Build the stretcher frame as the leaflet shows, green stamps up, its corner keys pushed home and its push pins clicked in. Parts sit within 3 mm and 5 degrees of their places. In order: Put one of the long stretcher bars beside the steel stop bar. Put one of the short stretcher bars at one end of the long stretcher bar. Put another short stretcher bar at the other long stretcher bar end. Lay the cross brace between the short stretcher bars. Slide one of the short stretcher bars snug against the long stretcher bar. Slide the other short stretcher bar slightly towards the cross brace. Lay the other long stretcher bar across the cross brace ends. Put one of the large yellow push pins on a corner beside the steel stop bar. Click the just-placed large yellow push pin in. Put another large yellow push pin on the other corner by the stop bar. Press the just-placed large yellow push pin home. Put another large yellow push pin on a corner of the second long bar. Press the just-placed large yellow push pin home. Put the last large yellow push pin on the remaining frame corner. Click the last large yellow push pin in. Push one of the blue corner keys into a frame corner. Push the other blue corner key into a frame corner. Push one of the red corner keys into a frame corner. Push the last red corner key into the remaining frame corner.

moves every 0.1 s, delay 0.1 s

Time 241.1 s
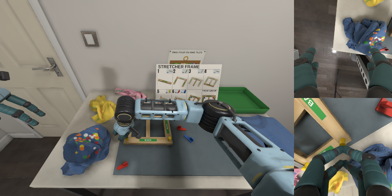C541 R470619319481597515439500421000t519497630i519505630m481504631r481496631e557570307 L395566300500600500599500514112t519566631i519434631m481434631r481566631e373542234

hold
Rm500453442
hold
R503506501
R503503499
R503499498502499500500
R503494497
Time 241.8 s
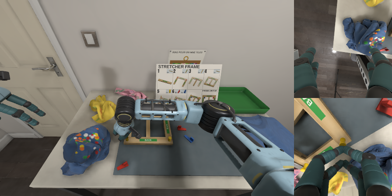C541 R470619319481597515439500421000t519497629i519505630m481504631r481496631e557570307 L395566300500600500599500514112t519566631i519434631m481434631r481566631e373542234

R503489498t499535468i500453445m500453443r500547441
R509489502t500526479i500460463m500460461r500540460
R519493506500499499500t500505495i500485490m500485489r500515488
R533497513499499499500t500488501i500509500m500510499r500490499
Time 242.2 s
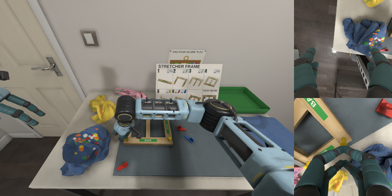C541 R471616318481597516440501420000t518497629i519506630m481505631r481496631e558569306 L395566300500600500599500514112t519566631i519434631m481434631r481566631e373542233

R546499519498498498500t500487502i500512501m500513500r500487500
R556499524497498497500
R561500525497497496500
R562500526497497496500m500503501r500497501
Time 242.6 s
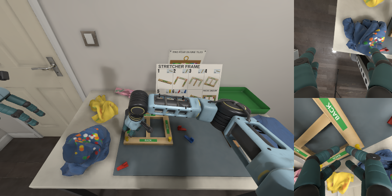C541 R484616324482597514441501419013t519484631i519514630m481515630r481485630e570568305 L395566300500600500599500514112t519566631i519434631m481434631r481566631e373542233

R562500526498497496500e541491488
R562500526498498496500
R563499526498498496500
R563499526498498496500
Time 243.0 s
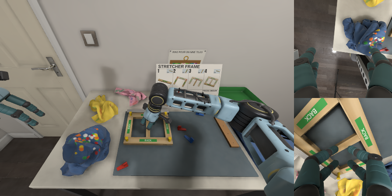C541 R505616333486598510444500417017t519483631i519517631m481518631r481482631e584566301 L395566300500600500599500514112t519566631i519434631m481434631r481566631e373542233

R563499526498497496500
R563500526498497496500
R562500527498497496500
R562500526498497496500
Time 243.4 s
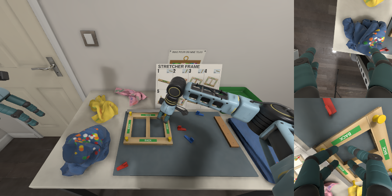C541 R526616342489599507447500415018t519483631i519517631m481518631r481482631e595564295 L395566300500600500599500514112t519566631i519434631m481434631r481566631e373542233

R562500526498498496500
R562499526498498496500e512491492
R562499526498498496500
R562499526499497496500
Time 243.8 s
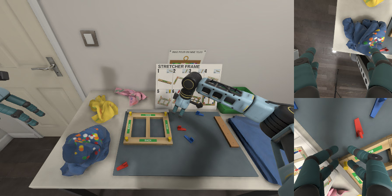C541 R546616351493600504449500414018t519483631i519517631m481518631r481482631e601562291 L395566300500600500599500514112t519566631i519434631m481434631r481566631e373542233

R562500526499497496500
R559501524499497496500
R553502522499498496500
R540507516499499496500
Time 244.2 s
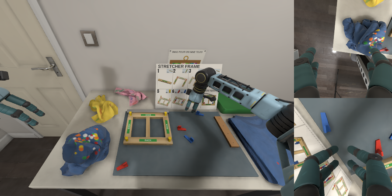C541 R567616360497600501452500412018t519483631i519517631m481518631r481482631e603560290 L395566300500600500599500514112t519566631i519434631m481434631r481566631e373542233

R525510510
R513509504
R505505501
hold
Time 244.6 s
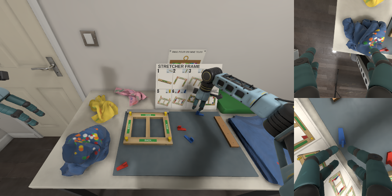C541 R578618364500600500453500412018t519483631i519517631m481518631r481482631e601561291 L395566300500600500599500514112t519566631i519434631m481434631r481566631e373542233

hold
hold
R500500499500499500500
R499501499
R498509499500500500500
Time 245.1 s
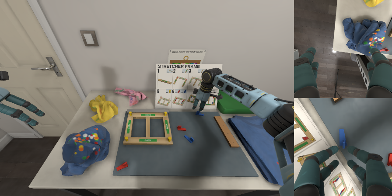C541 R578619365500600500453500412018t519483631i519517631m481518631r481482631e601561291 L395566300500600500599500514112t519566631i519434631m481434631r481566631e373542233

R497516499
R498521499
R499520499
R500513499
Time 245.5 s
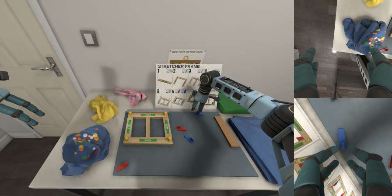C541 R577623365500600500453500412018t519483631i519517631m481518631r481482631e601562291 L395566300500600500599500514112t519566631i519434631m481434631r481566631e373542233

hold
hold
Rt500505500i500496500m500495500r500506500
hold
